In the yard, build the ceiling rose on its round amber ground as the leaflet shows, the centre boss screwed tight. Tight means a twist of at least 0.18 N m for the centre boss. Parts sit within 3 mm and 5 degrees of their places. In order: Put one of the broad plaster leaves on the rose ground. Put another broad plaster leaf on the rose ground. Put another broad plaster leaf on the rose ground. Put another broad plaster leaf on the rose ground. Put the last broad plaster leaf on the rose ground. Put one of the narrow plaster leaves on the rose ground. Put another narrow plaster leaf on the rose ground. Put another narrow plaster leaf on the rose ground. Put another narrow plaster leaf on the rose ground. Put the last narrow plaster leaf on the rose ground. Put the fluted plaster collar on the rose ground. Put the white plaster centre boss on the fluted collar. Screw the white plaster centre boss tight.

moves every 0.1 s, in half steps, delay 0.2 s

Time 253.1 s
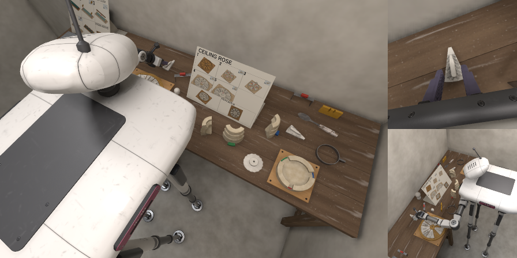C563 R438727490541574553579500439034e374672379

R514530521500502500500
R517538524
R512534520
R508526512
R505520507
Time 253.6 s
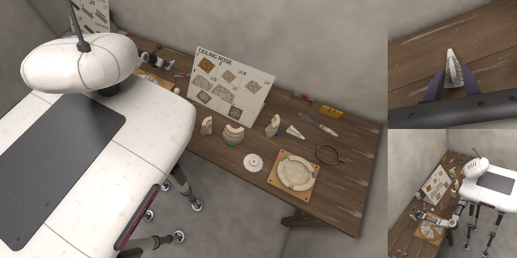C563 R441735495542574552579500438034e377676384

hold
hold
R500500500
R500500500500500500466
hold
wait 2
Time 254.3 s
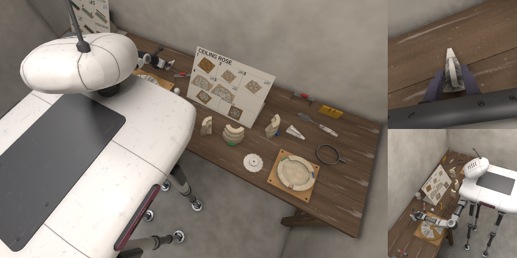C563 R441737496541574553579500438034e378677385

hold
hold
hold
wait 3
R500468500
R497434500
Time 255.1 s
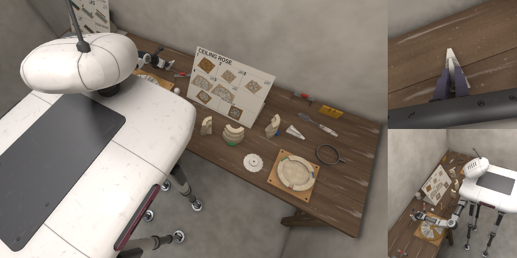C563 R441736496541574553579500438011e378677385

R487408500502494501500
R473404502500488500500
R443414504500484500500
R414432505500482500500
R394448505500478500500
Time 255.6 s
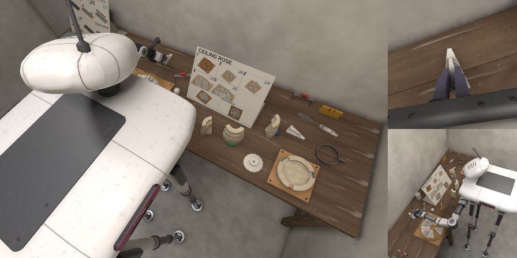C563 R438718496538574555582500443011e375665382

R389456504500478500500
R388464503500476500500
R385470503500474500500
R382478503500474500500
R382484503500474500500
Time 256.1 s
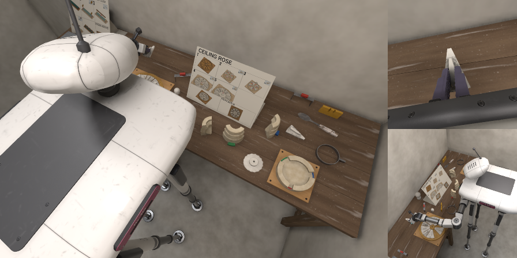C563 R407705496525574562593500462011e371660372

R381494505502474501500
R385500503502474501500
R402506501500478500500
R426506503500484500500
R460506502
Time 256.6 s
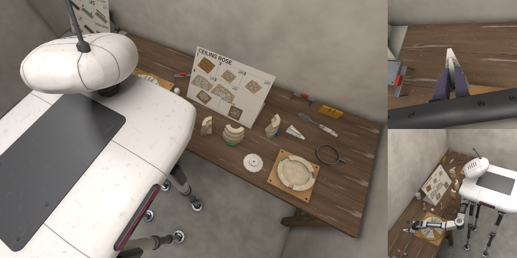C563 R380703497512574566598500482011e369660368

hold
R500500500500498500500
hold
hold
hold
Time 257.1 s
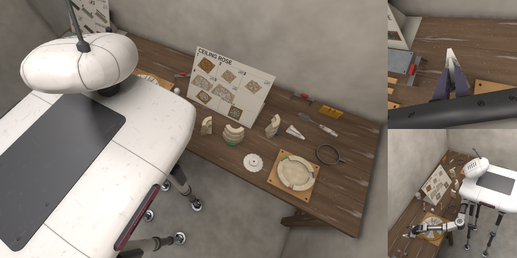C563 R373704497509574567599500487011e369660368

B499498500
B498494500
B496489500
B495485500
B493481500
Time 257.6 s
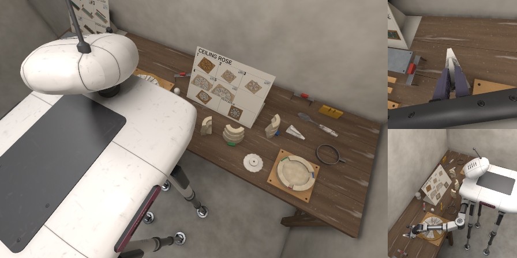C563 R375704495509574566599500487011e371660366

B492477500
B491473500
B490469500
B488466500
B487463500
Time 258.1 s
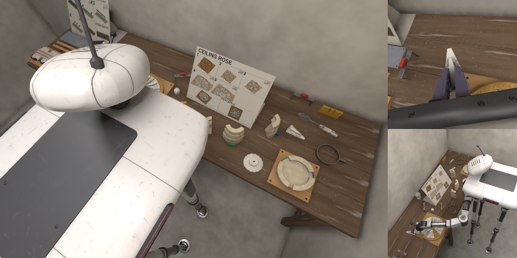C563 R383704486509574567599500487011e380660356

B486461500
B485458500
B485456500
B485455500
B484454500
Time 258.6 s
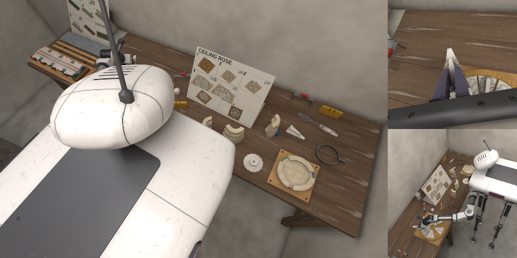C563 R397704469509574567599500487011e394660340

B484454500
B484454501
B484454501
B484455500
B484456500
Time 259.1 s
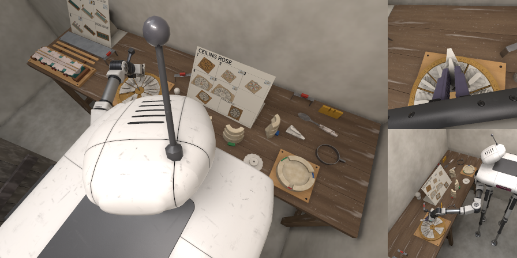C563 R414704450509574567599500487011e410660320

B485457500
B486459500
B487462500
B488465500
B489468500
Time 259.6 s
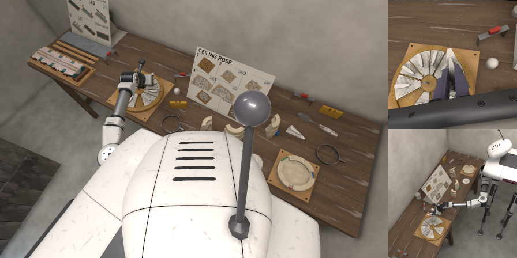C563 R429704432509574567599500487011e425660303

B490472500
B491475500
B493479500
B494483500
B496488500
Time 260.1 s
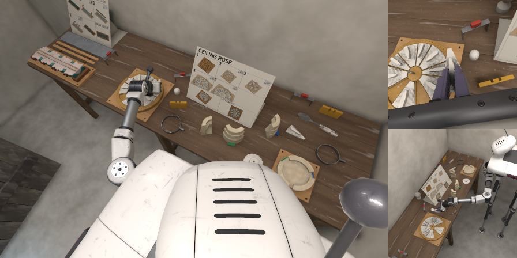C563 R438704421509574567599500487011e435660292

B497492500
hold
hold
hold
hold
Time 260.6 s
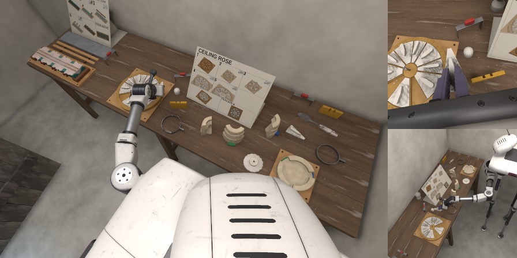C563 R441704418509574567599500487011e437660289

hold
R472504500500494500500
R438512501500488500500
R412522501500484500500
R403526502500482500500
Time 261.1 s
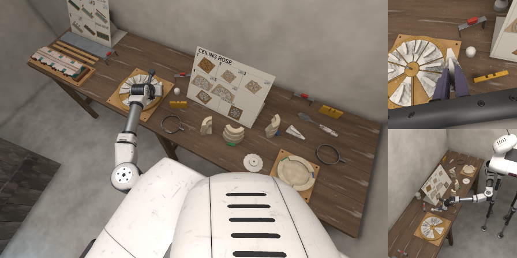C563 R435705418506574567600500491011e437661289

R401532503502480501500
R401538503502480501500
R406550502499482502500
R419558502499486502500
R442558502502490501500
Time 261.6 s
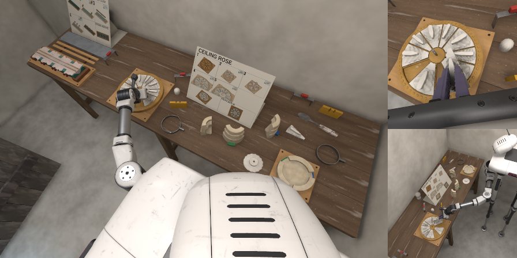C563 R408716419495574567600499509011e439667293

R466550501
R486530499
R496512499
hold
hold
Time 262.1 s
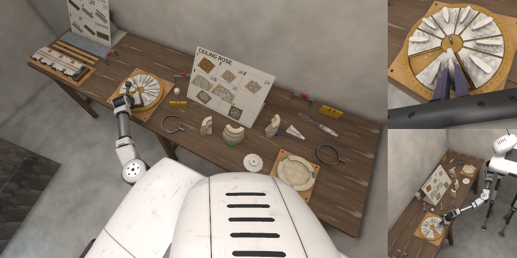C563 R402725419492574567599500512011e440673296

hold
hold
R502498501
R500498503
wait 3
R502504497
R507508495499500502500
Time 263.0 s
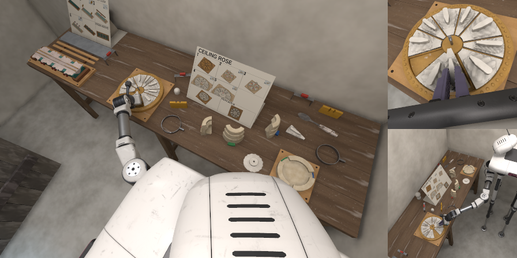C563 R402725419492574567599500512011e440673296

R508510493
R507508495
R502510497
R503514500498500499500
R503516500
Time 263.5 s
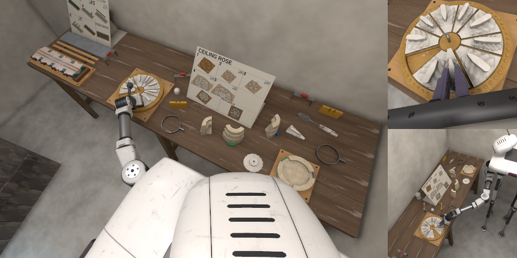C563 R403727418492574567599500512011e440674295

R501516498
R498514499
R498510499
R500506500
hold
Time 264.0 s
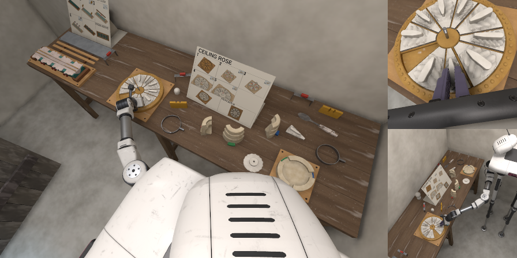C563 R403730418492574566599500512011e440676295

hold
R500500500500500500500
hold
hold
hold
R500500500500500500517
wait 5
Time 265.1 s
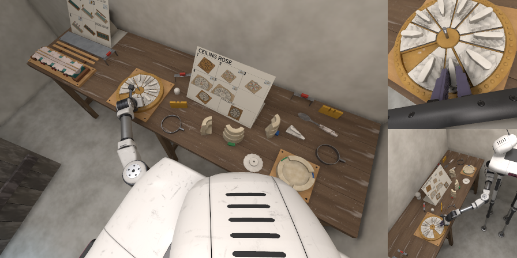C563 R403730418492574566599501512028e440675295

R500486500
R500452500
R501414498500498500500
R510386497498496499500
R535388492498494499506
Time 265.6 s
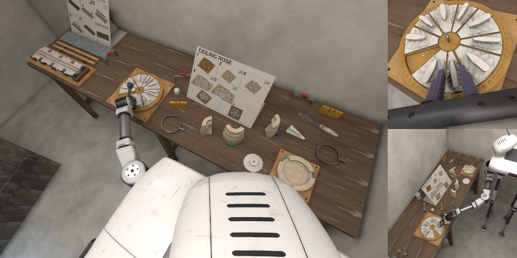C563 R404721418492574566599501512028e439671294

R579422481500492500500
R615462469500490500500
R632486462498490499500
R635496462498492499500
R637502463498492499500
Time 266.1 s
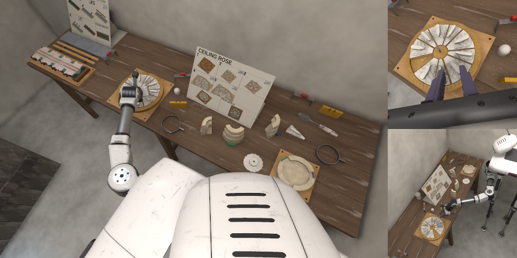C563 R425703412487575565598501520034e437652284

R637504463498490499500
R637502463498488499500
R637500463498488499500
R635500465498490499500
R635502465498488499500
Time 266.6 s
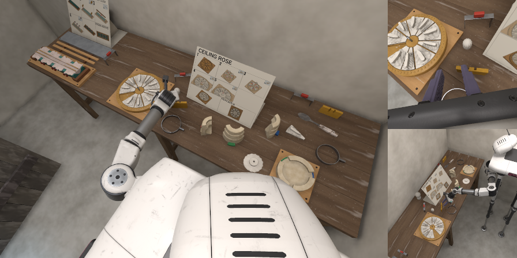C563 R463703402480575563596500530034e439642283

R634502463500488500500
R634500463500488500500
R634500463498488499500
R634500463498486499500e547488591
R634500463498486499500e560486599
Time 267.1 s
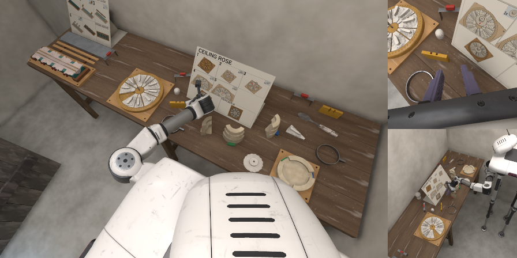C563 R494704394475575561592500539034e445639298

R634500463500488500500e571490603
R633500465499488502500e586494607
R634500463497488500500e600496605
R634500466498486499500
R635500465500488500500
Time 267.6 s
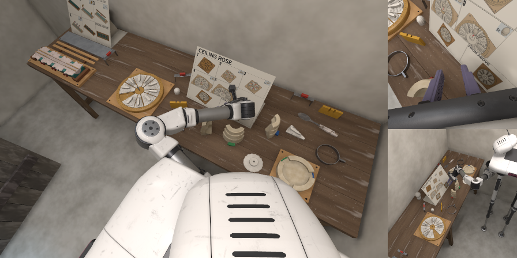C563 R529704384468576557587500549034e465637325

R634500463500488500500
R634500463500488500500
R634500463500488500500
R634500463500488500500e651488538
R634500463500490500500e651482523
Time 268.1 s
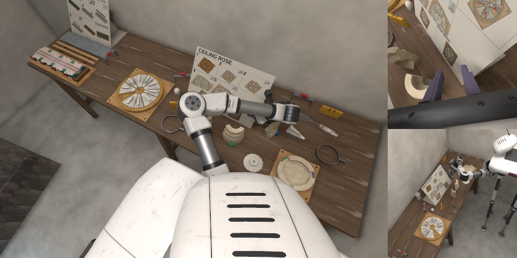C563 R564704375462576553581500559034e498640345

R635498465500490500500e648498513
R637500463498490499500e648500500
R635504465498490499500e646496486
R634512466501492498500e640510478
R621536474501492498500e631518471
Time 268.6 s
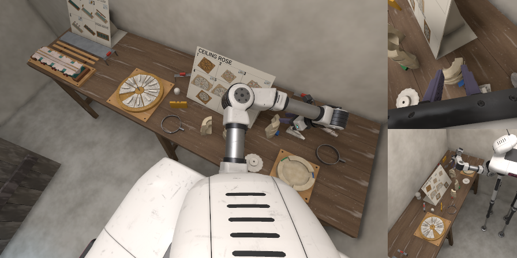C563 R599704366457576548575501566034e537637347

R593576490500492497500e607536475
R559598506500494497500
R520598516
R498574516500500500500
R491538511
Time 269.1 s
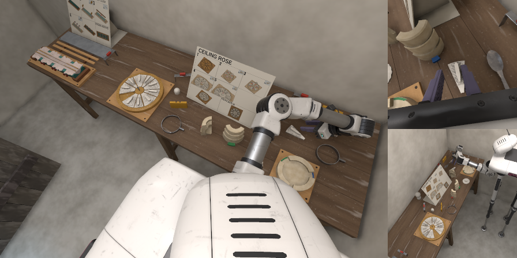C563 R620721363454577545570500571034e561648343

hold
R499500502
hold
R498508503
R491524508
R486536514500498500500
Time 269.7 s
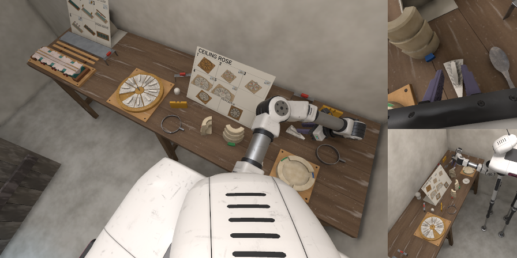C563 R619726365454577545571500571034e561650343

R486540514
R490538513501498498500
R495530506
R498520503
hold
